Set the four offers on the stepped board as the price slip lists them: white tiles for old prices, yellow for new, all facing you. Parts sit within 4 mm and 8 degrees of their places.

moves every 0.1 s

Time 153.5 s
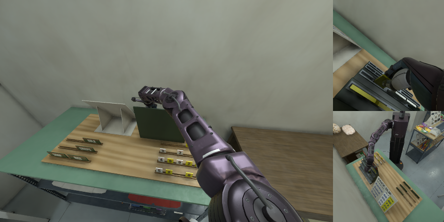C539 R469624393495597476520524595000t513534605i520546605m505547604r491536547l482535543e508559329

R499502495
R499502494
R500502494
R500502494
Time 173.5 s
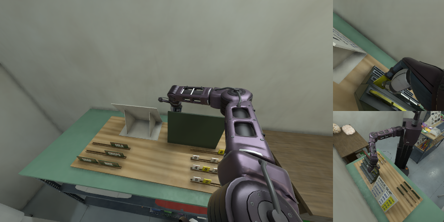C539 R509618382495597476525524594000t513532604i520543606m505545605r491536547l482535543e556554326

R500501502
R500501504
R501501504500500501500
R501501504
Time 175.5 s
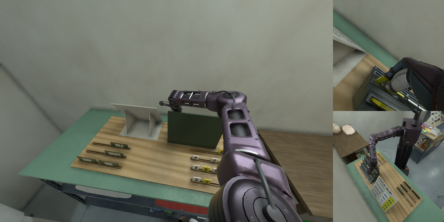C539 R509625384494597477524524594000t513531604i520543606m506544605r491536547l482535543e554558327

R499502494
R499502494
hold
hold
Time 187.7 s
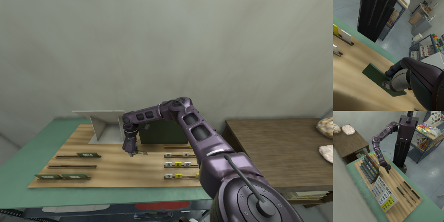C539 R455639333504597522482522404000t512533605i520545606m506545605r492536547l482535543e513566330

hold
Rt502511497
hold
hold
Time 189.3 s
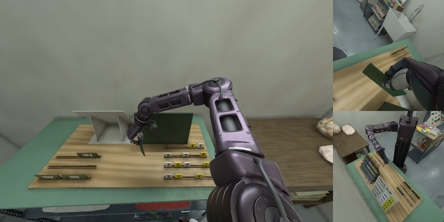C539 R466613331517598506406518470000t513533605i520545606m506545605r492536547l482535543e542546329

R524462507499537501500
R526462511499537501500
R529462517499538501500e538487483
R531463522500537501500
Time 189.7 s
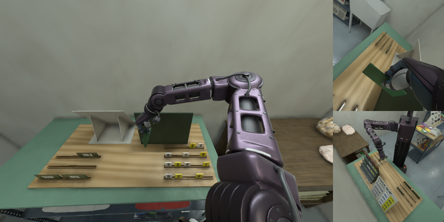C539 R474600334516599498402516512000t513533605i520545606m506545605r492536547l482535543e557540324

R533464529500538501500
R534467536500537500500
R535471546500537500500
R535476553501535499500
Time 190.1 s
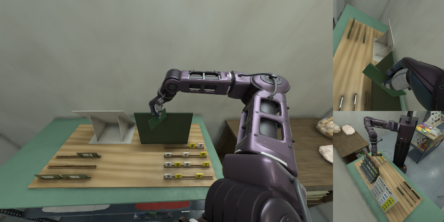C539 R489585349510599490424514563000t513533605i520545606m506545605r492536547l482535543e567539319

R534483557500533498500e501495498
R533490560500532498500e494493502
R532500561500530498500t501511495i498494497m499496498e488495506
R531510560499528498500e483498509
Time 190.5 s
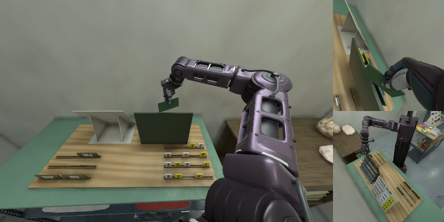C539 R502581372506599486458515589000t513533605i520545606m505545605r492536547l482535543e565538319

R530524555498526497500
R527537547498524497500e479514514
R522552532497520498500
R517562518497515499500
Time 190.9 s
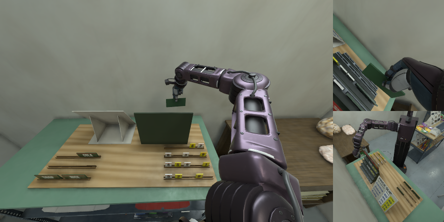C539 R513594390503598480489520597000t513533604i519545605m505545605r492536547l482535543e558542323

R512568505497511499500
R508568497497508500500t500510496i499494498
R505563492497505500500
R503555491
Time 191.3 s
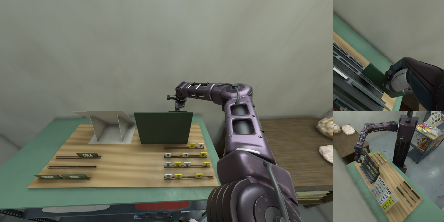C539 R517620391500597475501525597000t513532604i520545605m505545605r492536547l482535543e555552326

R501541492499501500500
R501528494
R500514497
hold
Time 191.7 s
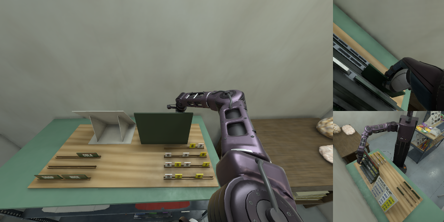C539 R517633389500596474502526596000t512532604i520544605m505545605r492536547l482535543e553557327

R499500498
hold
hold
R500499500
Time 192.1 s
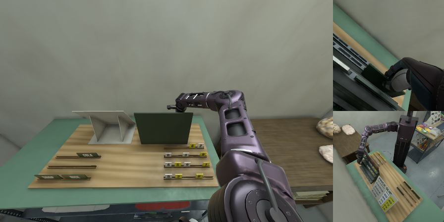C539 R517633389500597474501526597000t512532604i520544605m505545605r492536547l482535543e553557327

R500499502
R499500504
R499500505
R499500505
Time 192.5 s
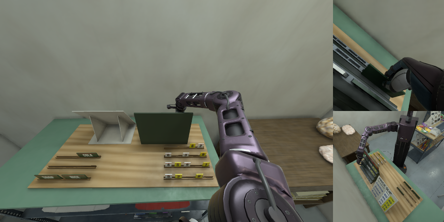C539 R517633391500597474501526596000t512532604i520544605m505545605r492536547l482535543e552558327

R499500505
R499500505
R499501503
R500501501
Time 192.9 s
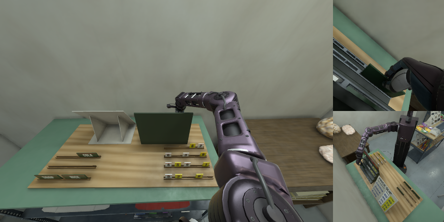C539 R517634393500597474501526597000t512532604i520544605m505545605r492536547l482535543e549559328

R499502499
R500503499
R500504498
R500504498
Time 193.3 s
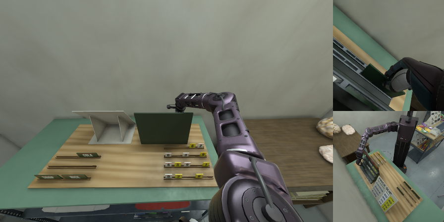C539 R517636393500597474501526597000t512532604i520544605m505545605r492536547l482535543e549560328

R499503497
R499501495
R500501493500499500500
R500501493
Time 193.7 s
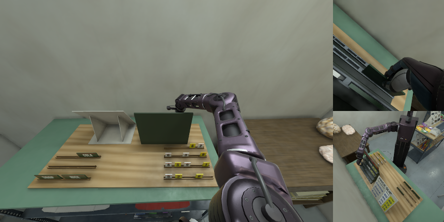C539 R517637392500597474501526597000t512532604i520544605m505545605r492536547l482535543e550560328

R500502493
R500502494
R500502494t499511497
hold
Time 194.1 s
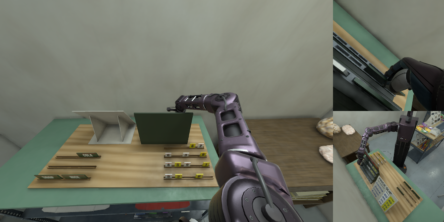C539 R517638390500597474501526597000t512532605i520544605m505545605r492536547l482535543e551560327

hold
hold
Rt500509497i499496499m500497499
Rt500503499i500498500m500499500
Rt500499500i500501500m500501500
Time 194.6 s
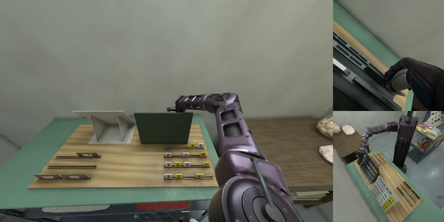C539 R517638390500597474501526597001t512531605i520545606m505545605r492536547l482535543e551560327

Rt500497500i500503500m500503500
Rt500496500i500505500m500505500
Rt500494499i500509499m500508500r500499503l500498502
Rt500496499i500507499m500506500l500498505
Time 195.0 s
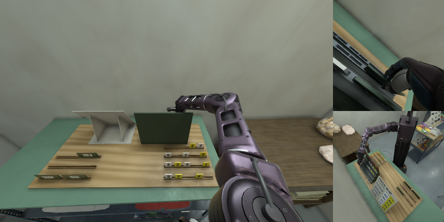C539 R517638390500596474501526596011t512527605i520550605m505550605r492535548l482534543e551560328

Ri500504500r500498504l500500504
R499498499r500499505l500500502
R500491499l500500501
R500481499l500500501
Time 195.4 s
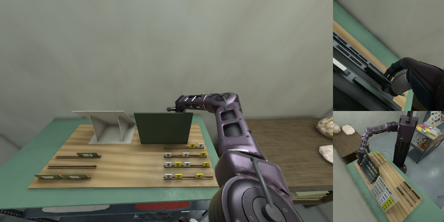C539 R517637390500596474501526596016t512525604i520554605m505554605r492534554l482533547e551559327

R500467500500497502500r500500502l500500501
R499455501500492503500l501499502
R498444501501484506500
R497437498501477508500e519481491
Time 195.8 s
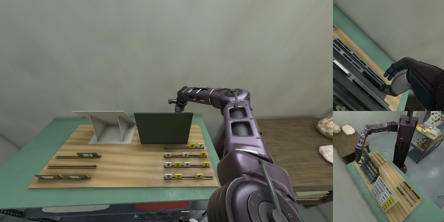C539 R517624391499597474493526596016t512525604i520554605m505554605r492534556l482533549e557554325

R495435487501471508500
R493438475501468507500
R491447460501466506500
R490457449502466504500
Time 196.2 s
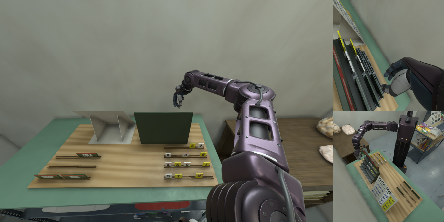C539 R514597383500597476449521584016t512525604i520554605m505554605r492534556l482532550e566548320

R490471440502465503500
R490484437502464501500
R491500439500463499500
R492513446499464496500i500501500m500501500
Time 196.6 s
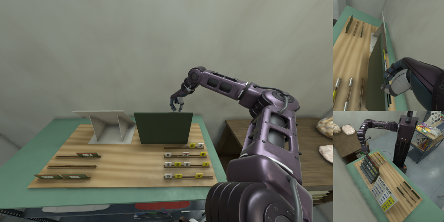C539 R511590360509598482416517551016t512525604i520554605m505554605r492534556l482532550e576550314

R495527456497464494500
R497536465497464492500
R500543472498464491500e491502507
R502545478499465492500e490501508
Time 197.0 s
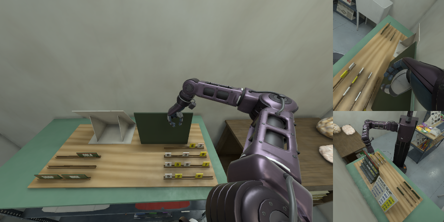C539 R511602346526596488404527506017t512525604i520555605m505555605r492534556l482532550e576552314

R504545483500465493500
R506544487502465494500
R509541490503464495500
R510538491503464497500
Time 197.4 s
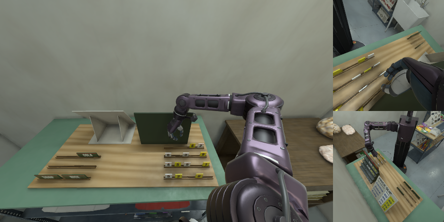C539 R514620341536593505415535462017t512525604i520555605m505555605r492534556l482532550e571554317

R512534493503464499500
R513531494502464501500
R514528495501464503500
R515527496500464503500
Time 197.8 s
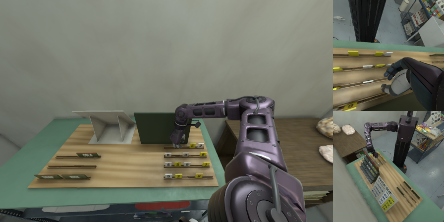C539 R519633340528593524442536427017t512525604i520555605m505555605r492534556l482532550e570558318

R516526497500463504500e499504501
R516525498499464504500
R514523499498467504500
R513522498498471503500
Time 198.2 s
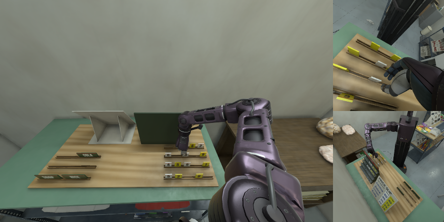C539 R524643339510594532480533408017t512525604i520555605m505555605r492534556l482532550e570560319

R510519499498479503500
R506517499499486502500
R503511500499493501500
R500504499500497500500
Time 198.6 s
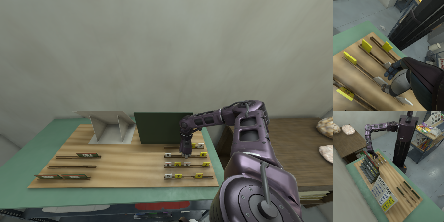C539 R527650339500595531500531405017t512525604i520555605m505555605r492534556l482532550e568562319

hold
hold
hold
R500507500
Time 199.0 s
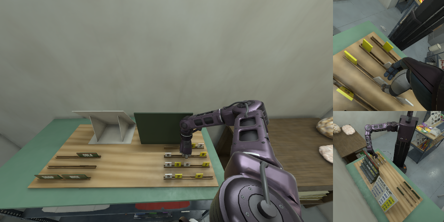C539 R527650339500595531500531405017t512525604i520555605m505555605r492534556l482532550e568562319

R499515500
R499519500
R499517499
R500510499
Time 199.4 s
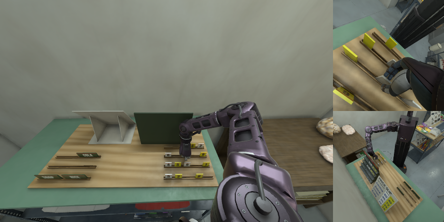C539 R527656340500595531500531405017t512525604i520555605m505555605r492534556l482532550e565565321

hold
R499500499
Rt501504500i500495500m500495500
hold
Ri500495500m500495500
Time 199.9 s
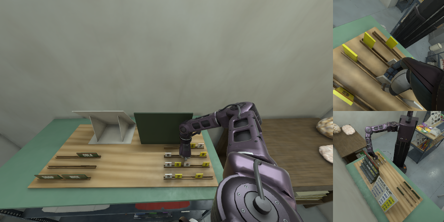C539 R527657340500595531500531405013t512526604i520552605m505552605r492534556l482532550e565565321

Rt500503501i500495500m500495500
Ri500495500m500495500
Rt500504500i500494500m500495500
Rt500506500i500495500m500495500
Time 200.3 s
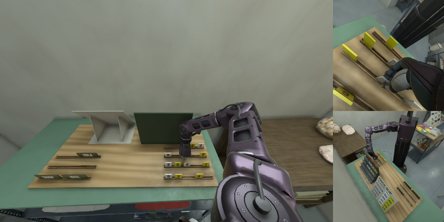C539 R527657340500595531500531405003t513530605i520546606m505546605r492534556l482532550e565565321

Rt500503499i500498499m500499499
Rt500508497i499497498m500498498r500500499
R500500499t501512495i498496497m500496497r500500497l500500498
R500499499i499497498
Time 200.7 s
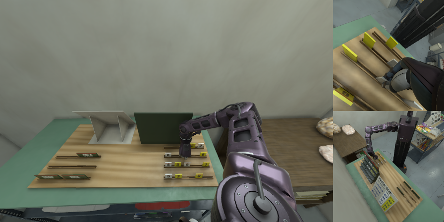C539 R527657340500595531500531405001t513531605i520544606m505545605r492534555l482532549e565565321

R499492499r500500497l501500498
R499484499t501509497i499495498l501501498
R499475497r500500498
R500469495
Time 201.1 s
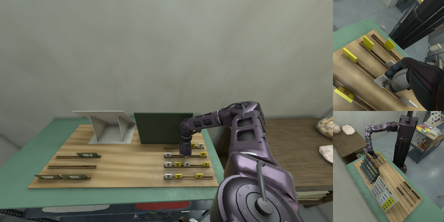C539 R527652339500595531500531405000t513532604i520545606m505545605r492534552l483533546e568563320

R500471494r500500498l500500498
R499477496
R499488498r500500498l500500498
R499495499
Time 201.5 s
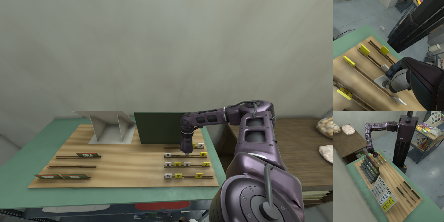C539 R527643338500595531500531405000t513532604i520545606m505545605r492533550l483533545e572560317

hold
Rr499501499l500501499
hold
R498496499500502500500
R494490500500506500500
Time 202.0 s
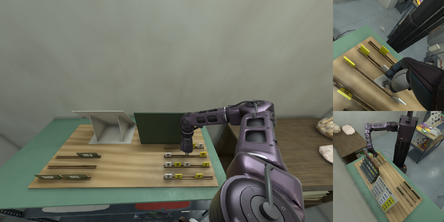C539 R527642338500595531500531405000t513532604i520545606m505545605r491534548l482534543e572560317

R489484502500513500500r500501499l500501500
R483482504500521499500e496493504
R478480505500528499500e494491505
R474479506499532499500
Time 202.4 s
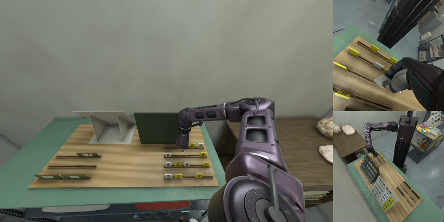C539 R521636339509595530476531408000t513532604i520545606m505545605r492535548l482535543e571558318

R472477505498535499500
R472474505498536499500
R473471504497536499500
R474467503495537499500
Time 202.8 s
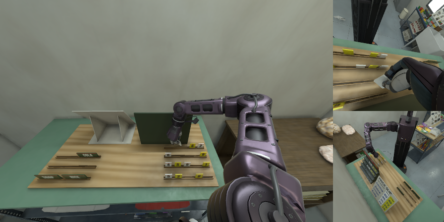C539 R511626341522596519436529429000t513532604i520545606m505545605r492535548l482535543e568555320

R476462502494537500500
R477457502493536501500
R480454502492536503500e503486497
R481452505492536504500e503485497
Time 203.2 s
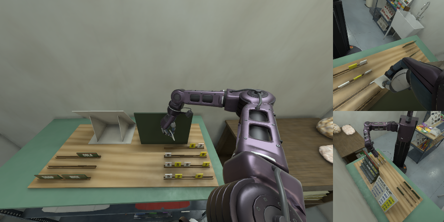C539 R504612342526597501412524460000t513532604i520545606m505545605r492535548l482535543e567551320

R483451509493536504500e503488497
R485451515494536504500
R487455524496536503500
R489460534497536502500
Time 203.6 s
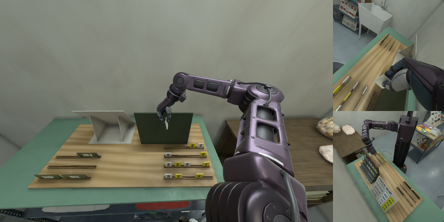C539 R496591348514597480402517511000t513532604i520545606m505545605r492535548l482535543e568547319

R491469544498536500500
R493477553499536498500
R495489560500536495500e470484512
R496501563501536493500
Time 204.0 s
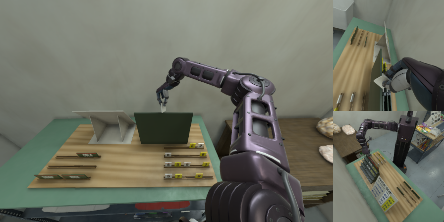C539 R493581367505596472419520555000t513532604i520545606m505545605r492535548l482535543e560542323

R498516560501536492500
R499532552501536491500
R501547540501534491500
R501558525502531492500e475516509
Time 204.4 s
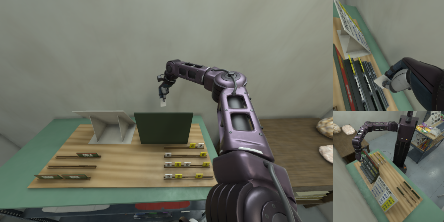C539 R493592388501595470456527586000t513532604i520545606m505545605r492535548l482535543e545542328

R501566510503526493500e484518506
R502569499503523494500e490525506
R502566493502518495500e493527504
R501559490502514496500e493524503
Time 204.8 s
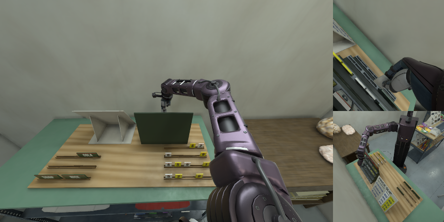C539 R494617391500596472487527595000t513532604i520545606m505545605r492535548l482535543e539550330

R500548491502509497500e491517502
R500534493501505498500e494515502
R500520495501503499500e497512500
R501509497e501507499
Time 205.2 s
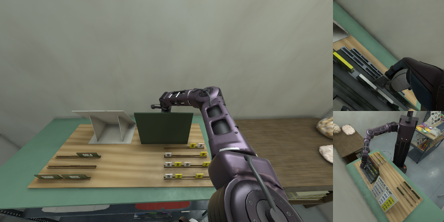C539 R494632388500596474497526596000t513532604i520545606m505545605r492535548l482535543e537556331

hold
hold
hold
Rt501507498i499494498r500501499
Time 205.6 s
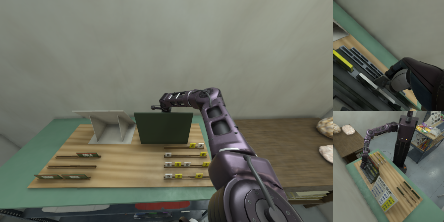C539 R494633388500597474497526597000t513532604i520545606m505545605r492535547l482535543e537557331

R499499501
R499500503
R500500504
R500500504
